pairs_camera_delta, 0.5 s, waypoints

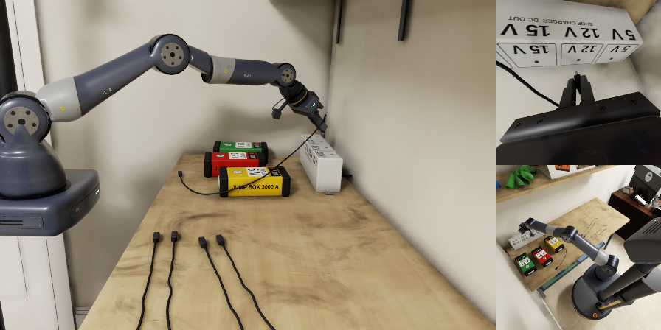R 234 -125 1244, 62 62 48, -43 -25 87, 12. Base. Camera 1223, 2 -96 -28

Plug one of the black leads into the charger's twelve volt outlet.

position x=+0 y=+4 z=+1 grip=-12 | base forward=+0 left=+0 turn_left=+0.0
